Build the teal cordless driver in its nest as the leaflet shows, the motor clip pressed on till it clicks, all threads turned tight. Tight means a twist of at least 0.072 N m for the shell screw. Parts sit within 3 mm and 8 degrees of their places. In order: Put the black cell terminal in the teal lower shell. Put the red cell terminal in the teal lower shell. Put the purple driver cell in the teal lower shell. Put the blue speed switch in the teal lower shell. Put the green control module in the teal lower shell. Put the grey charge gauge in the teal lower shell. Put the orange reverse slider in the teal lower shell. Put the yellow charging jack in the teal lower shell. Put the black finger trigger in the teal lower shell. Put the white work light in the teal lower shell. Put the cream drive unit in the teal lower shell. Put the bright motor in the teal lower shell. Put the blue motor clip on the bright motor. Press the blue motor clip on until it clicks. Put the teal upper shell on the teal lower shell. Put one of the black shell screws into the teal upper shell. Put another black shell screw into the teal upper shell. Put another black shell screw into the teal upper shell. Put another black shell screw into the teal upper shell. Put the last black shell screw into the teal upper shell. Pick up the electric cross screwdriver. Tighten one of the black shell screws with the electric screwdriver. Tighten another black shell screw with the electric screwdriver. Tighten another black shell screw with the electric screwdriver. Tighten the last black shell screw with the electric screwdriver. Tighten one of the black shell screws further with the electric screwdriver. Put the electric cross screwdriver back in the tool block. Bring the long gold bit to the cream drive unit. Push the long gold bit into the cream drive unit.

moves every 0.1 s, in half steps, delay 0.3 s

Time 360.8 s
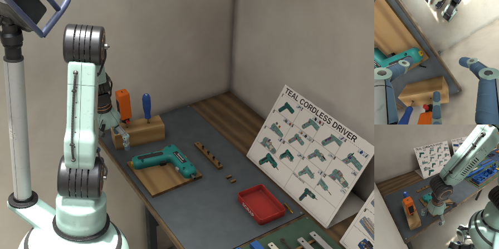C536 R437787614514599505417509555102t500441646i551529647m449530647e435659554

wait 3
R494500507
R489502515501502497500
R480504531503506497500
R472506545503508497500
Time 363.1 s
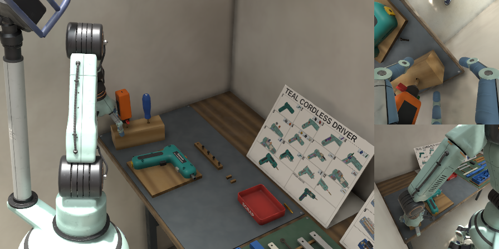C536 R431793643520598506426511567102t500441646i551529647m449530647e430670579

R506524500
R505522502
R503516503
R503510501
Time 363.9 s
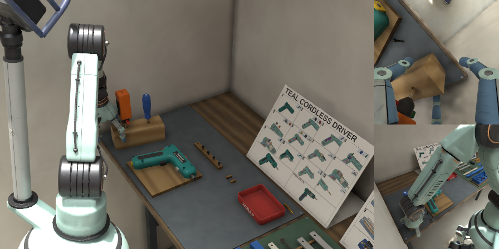C536 R432801644520598506426511567102t500441646i551529647m449530647e430673583

Rt500514500i501501500m509495500
Rt500518500m515491500
Rm514492500
Rt500509500
Rt500514498m510494499
Rt500519497m511492499
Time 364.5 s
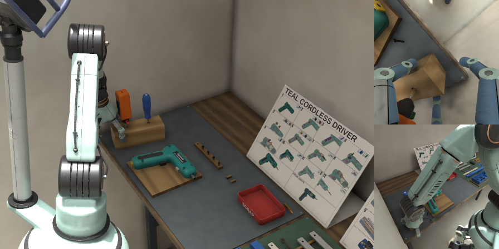C536 R432801644520598507426511567090t500451647i551530647m455526647e430673583

Rt500523495
Rt500525494
Rt500525493
Rt500522493
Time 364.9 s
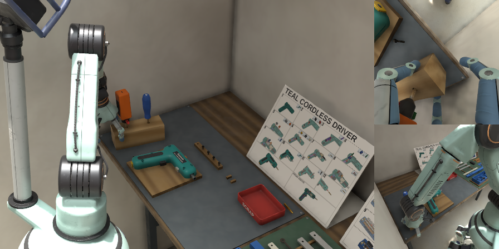C536 R432801643520598506426511567085t500456647i551530647m459526647e430673583

hold
hold
hold
R498500505
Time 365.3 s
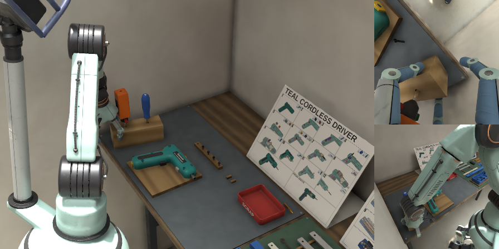C536 R432801643520598507426510567083t500464646i551530647m457531647e430673583

R495500508
R494500511
R494500513
R495500515
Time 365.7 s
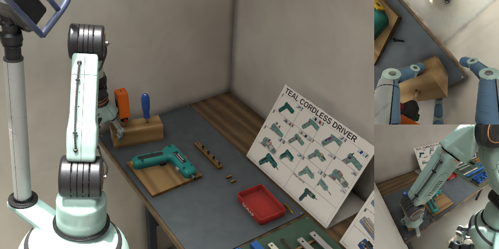C536 R432801644520598507426510567083t500465646i551530647m456532647e430673583

R497500514
R498500511
R499500509
R498500507
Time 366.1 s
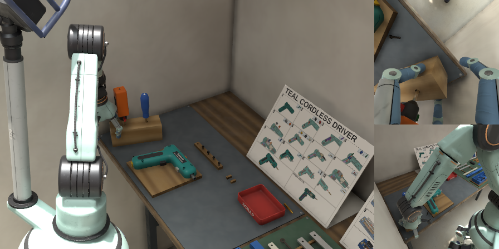C536 R431801646520598507426510567083t500467645i551530647m454532647e430674585

hold
hold
hold
Rt500477501m497502500
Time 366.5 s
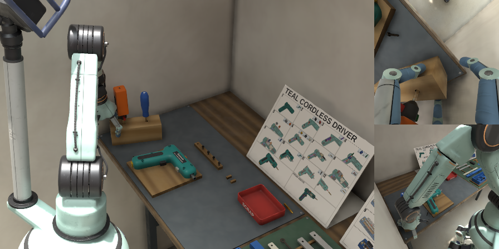C536 R430801648520598507427510567084t500467645i551530647m453532647e429675586

Rt500473501m496502500
Rt500474501m494504500
Rt500480498m496502500
Rt500495500m499499500
Rt500501500m500497499
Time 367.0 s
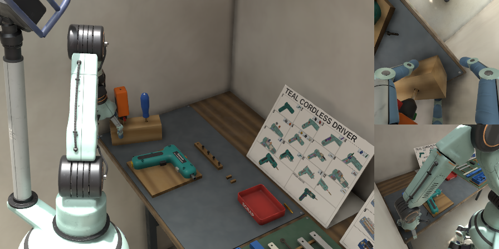C536 R430801648520598507426510567099t500446646i551530647m451532648e429675586

Rt500505501m500497499
Rm500498499
hold
Rm500499500
hold
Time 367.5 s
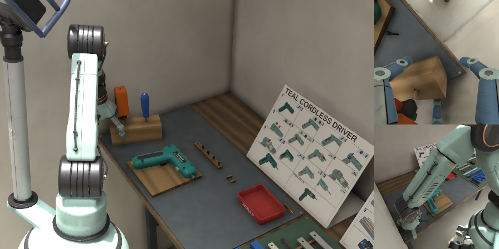C536 R430801648520598507426511567105t500439646i551530647m448531647e429675586

hold
R497492499
R497484499
R495474498
R493468498
R493472498
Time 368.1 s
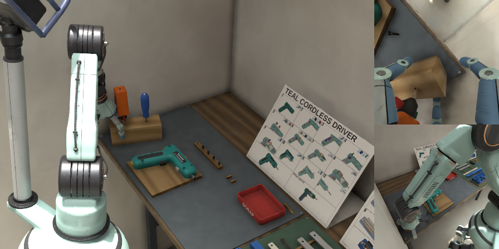C536 R430799648520598507426510567104t500440646i551530647m448530647e429674585

R497482497
R497490499
hold
hold
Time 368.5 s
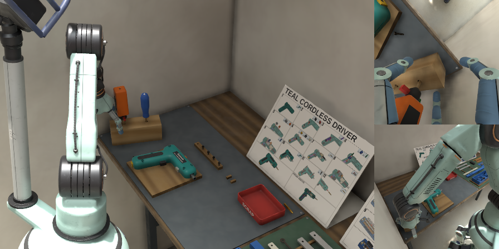C536 R429794648520598507426511567104t500440646i551530647m448530647e429672582

hold
R500494496500498500500
R498486488500496500500
R494484468497488497500
R492488450494482496500
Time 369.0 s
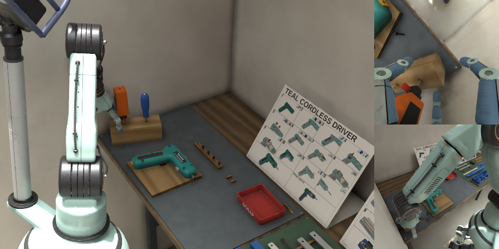C536 R429793647520598507426511566104t500440646i551530647m448530647e429671581

R493492432492476495500
R499496423489472494500
R517498427486472490500
R538498438482476486500
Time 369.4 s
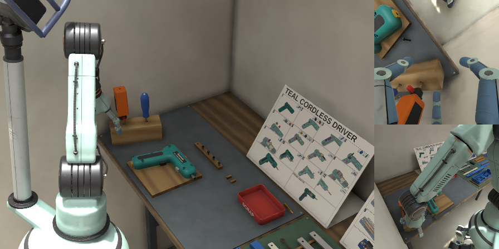C536 R427790639521598506420514558104t500440646i551530647m448530647e429668576

R559498458480484482500
R571498477480490482500
R576500486482494481500
R573498489482496481500
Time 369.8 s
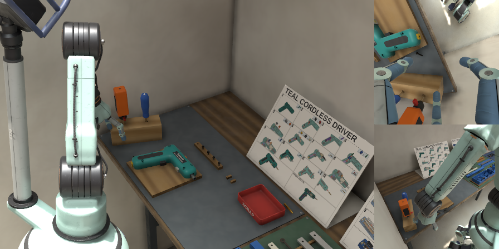C536 R433789624529596500412527539104t500440646i551530647m448530647e430664568

R560498490485498482500
R548498492488498485500
R535498495492498490500
R522500496495498493500
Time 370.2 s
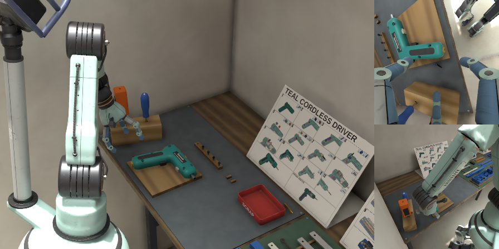C536 R449788620541590489415543530104t500440646i551530647m448530647e432665570

R510500498
hold
R500500500
hold
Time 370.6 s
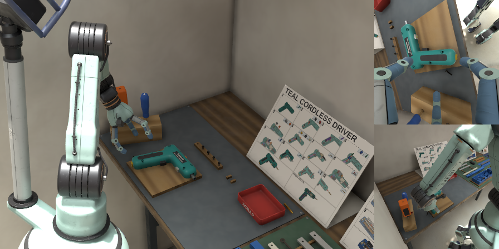C536 R456788619547587485417550527104t500440646i551530647m448530647e434667573

hold
Rt500497501i503502500m497502500
Rt500490502i509505501m491505501
Rt500485501i515509500m485509500
Rt500485500i516509499m484509499
Ri511506499m489506499
Rt500491498
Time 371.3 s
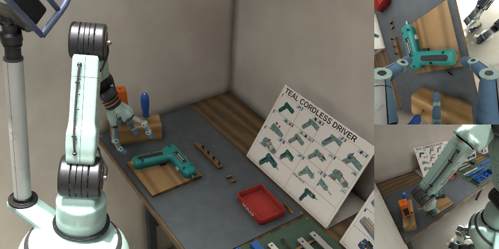C536 R456788619548587485418550527111t500436647i555532647m445532647e434667573

Rt500495499
Rt500498499
Rt500506500i495497500m506497500
Rt500514500i490494500m511494500
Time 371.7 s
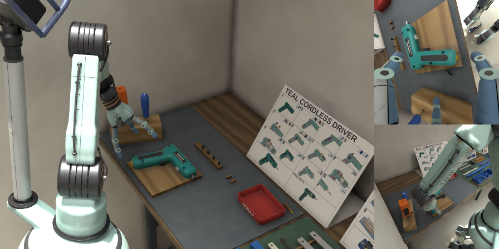C536 R456788619548587485418550527142t500420647i571541647m429541646e434667573

Ri490494500m510494500
Rt500510500i491495500m510494500
Rt500506500i490495500m510494500
Rt500505500i490495500m510494500
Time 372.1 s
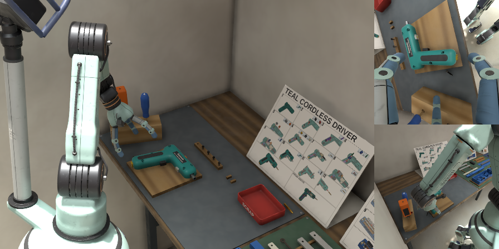C536 R456788619548587485418550527130t500427647i564537647m437536647e434667573

Rt500505500i491494500m510494500
Rt500506500i491494500m510494500
Rt500507500i490494500m510494500
Rt500508500i490494500m510494498
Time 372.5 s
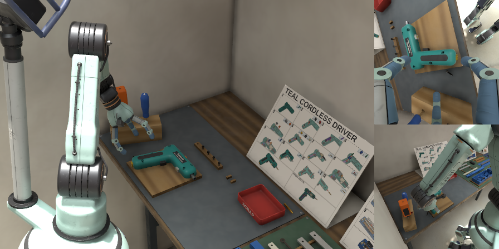C536 R456788619548587485418550527107t500436647i552531647m449530647e434667573

Rt500509500i490494496m510494494
Rt500509500i490494492m510494490
Rt500509500i490494489m511494488
Rt500511495i490494489m510494491
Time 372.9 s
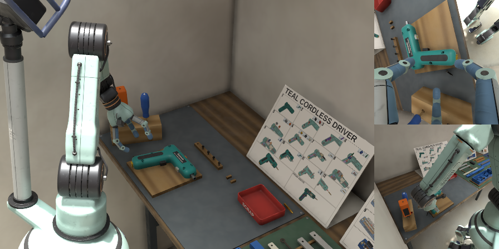C536 R456788619548587485418550527083t500444647i541524647m461523646e434667573

Rt500512492i490495493m510495496
Rt500512489i491495497m509495499
Rt500513490i491495499m511494499
Ri489494499m511494499
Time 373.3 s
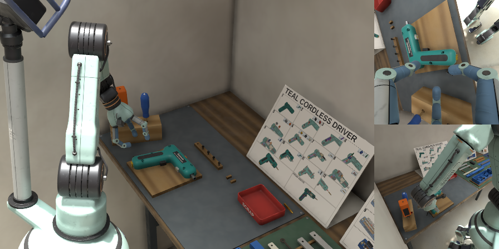C536 R456788619548587485418550527054t500457644i528516635m474515633e434667573

Rt500507497i489494500m505497500
Rt500505499i495497500m504497500
Rt500505500i496497500m503498500
Rt500504500
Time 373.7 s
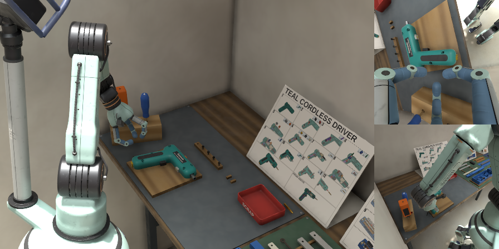C536 R456788619548587485418550527027t500472633i517510633m486509633e434667573

Rt500512500
Rt500506498i494497496m506497496
Rt500504500i499500500m501500500
Rt500501499i498499499m502499499
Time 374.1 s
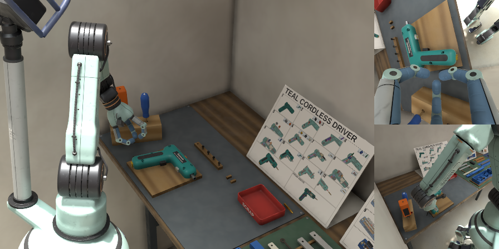C536 R456788619548587485418550527017t500477633i512506633m489506633e434667573

Rt500507496i492496494m508496494
Rt500504500i502501501m498501501
Rt500503499i498499498m502499498
Rt500499503i504503503m496503503
R500502500i503502502m497502502
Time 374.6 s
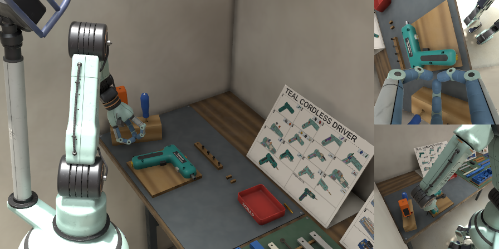C536 R456788619548587485418550527005t500485631i508504631m493504630e434667573

hold
R500502500
R501502502
R501502502
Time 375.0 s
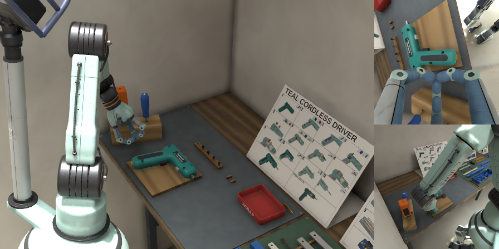C536 R456788619548587485418550527007t500487632i510505632m491506632e434667573

R498504501
R498504501
R499504503
R501504502
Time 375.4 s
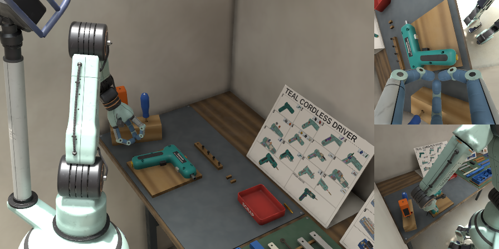C536 R456788619548587485418550527009t500487633i511506632m489506632e434667573

R501506502
R499506503
R499506503
R499508503
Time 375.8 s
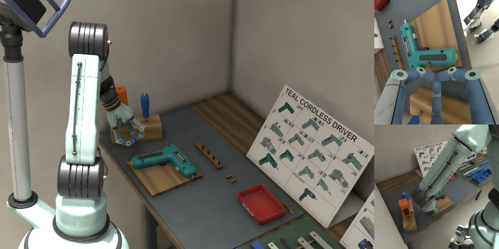C536 R456789620548587485418550527009t500487633i511506632m489506632e434667574

R499508503
R499508503
R501510502
R501510502500498500500
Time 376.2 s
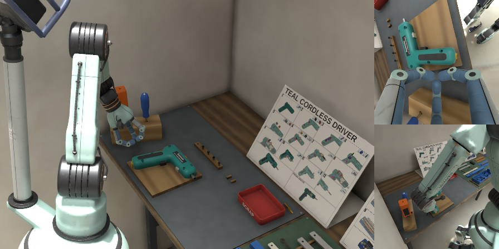C536 R456791620548587485418550527009t500487633i511506632m489506632e433668576

R499510503
R499510503
R499510503
R499512503
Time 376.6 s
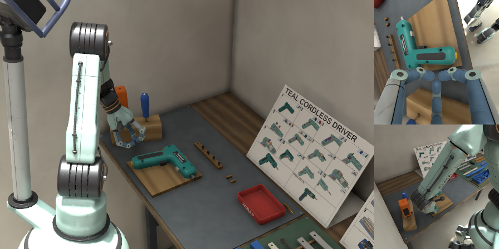C536 R456793621548587485417550526009t500487633i511506632m489506632e433669577

R497512503
R499510503
R500512504
R500512504
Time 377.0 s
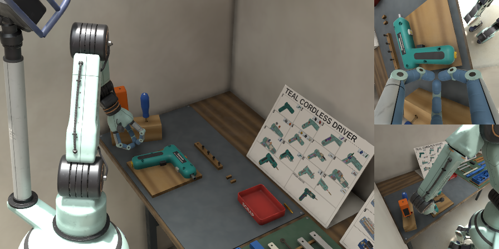C536 R456795621548587485417550526009t500487633i511506632m489506632e433670579

R499512503
R499512503
R499512503500498500500
R499512503
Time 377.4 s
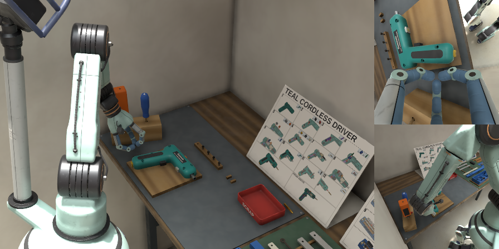C536 R455798622548587485417550526009t500487633i511506632m489506632e433672582

R499514503
R500512504
R500512504
R499512503
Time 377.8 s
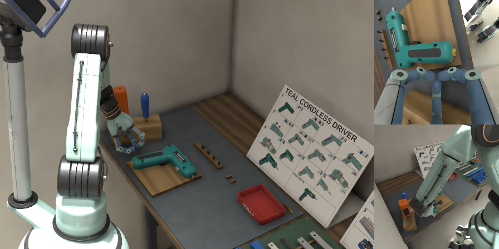C536 R455801623548587485417550525009t500487633i511506632m489506632e433673584

R499510503
R499510503
R499510503
R499510503
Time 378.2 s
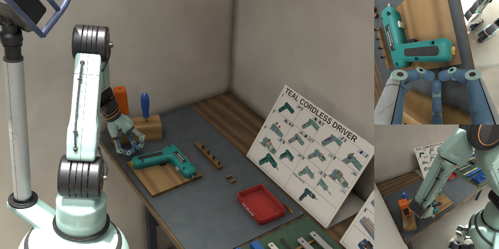C536 R455804623548587485417550525009t500487633i511506632m489506632e433675586

R499508503
R499508503
R499508503
R499506503
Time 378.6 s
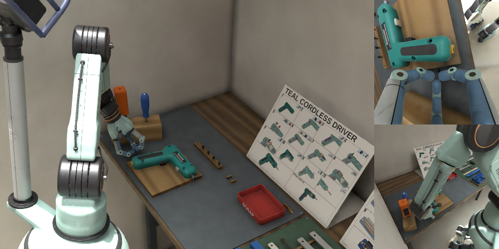C536 R455806624548587485417550525009t500487633i511506632m489506632e432677588

R499504503
R500504500500498500500
R500504500
hold
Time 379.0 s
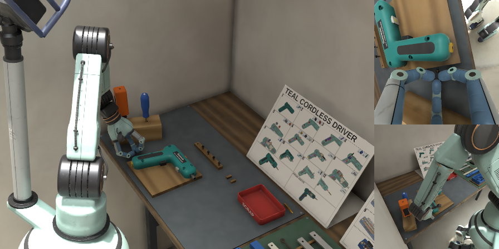C536 R454807624548587486417550525009t500487633i511506632m489506632e432678589

hold
hold
R500502500
R498506501
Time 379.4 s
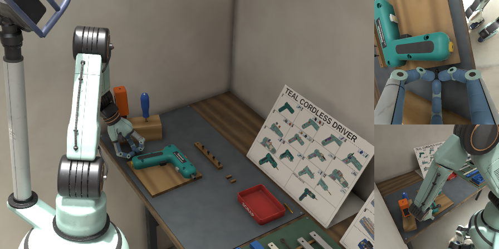C536 R454808625548587486417550524009t500487633i511506632m489506632e432678590

R498512501
R498514501
R498514501
R500512500
R500508500
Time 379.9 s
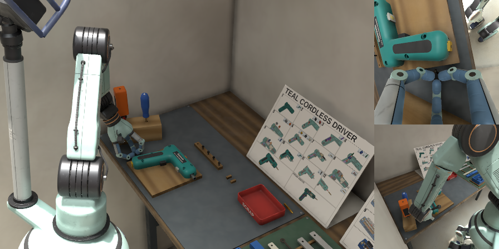C536 R454810625548587486417550524009t500487633i511506632m489506632e432679591

hold
hold
hold
R500502500
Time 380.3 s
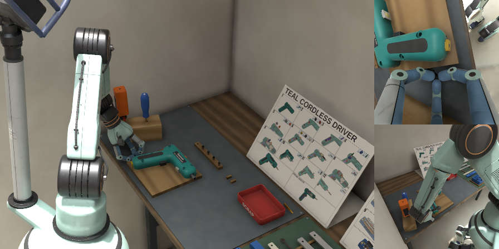C536 R454812625548587486417550524009t500487633i511506632m489506632e432681593

R500504500
R500506500
R500506500
R500500500
hold
R502500499
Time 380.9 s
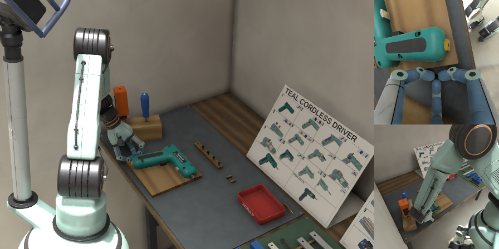C536 R454813625548587486417550524009t500487633i511505632m489506632e432681593

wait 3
Rt500505500i496498500m504498500
hold
Rt500505500i496498500m504498500
Rt500505500i500501500m500500499
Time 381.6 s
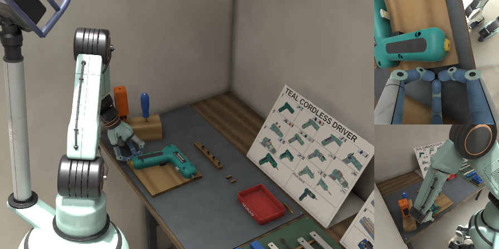C536 R454812625548587486417550524009t500487633i511506632m489506632e432681593

Rt500501499i497499498m503499498
hold
Rt500501499i495498498m505497498
Rt500502499
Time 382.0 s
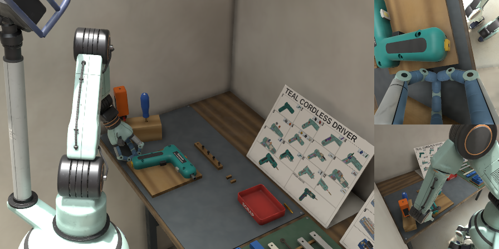C536 R454812625548587486417550524002t500493633i509505633m491505633e432681593

hold
hold
R500498500
R500496500
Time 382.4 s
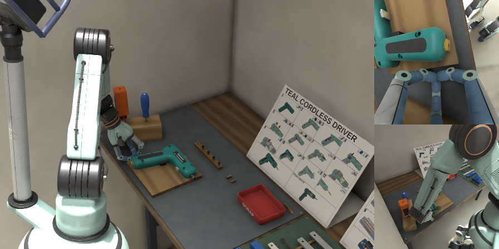C536 R454812625548587486417550524001t500493633i509504633m491504633e432681593

R500494500
R500490500
R500486500
R500486500
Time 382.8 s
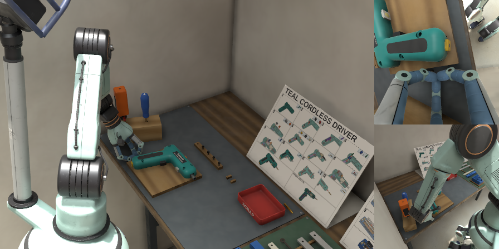C536 R454812625548587486417550524001t500493633i509504634m492504633e432681593

R500486500
R500486500
R500486500
R500490500
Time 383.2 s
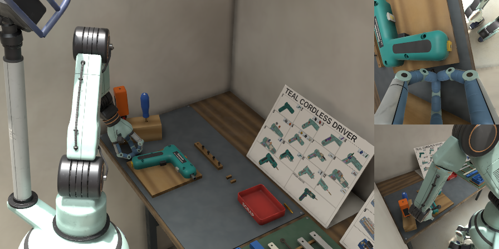C536 R454809625548587486417550524001t500493633i509504634m491504633e432679591

R500494500i496498497
R500496500
hold
hold
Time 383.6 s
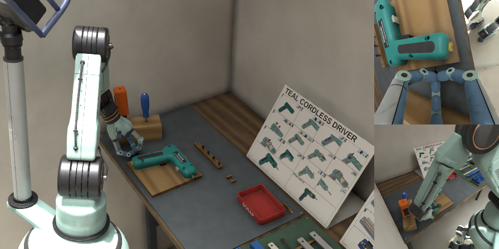C536 R454806625548587486417550524001t500493633i508505634m492503633e432677589

hold
R500494500
R502486499
R501478497
R502470495500502500500
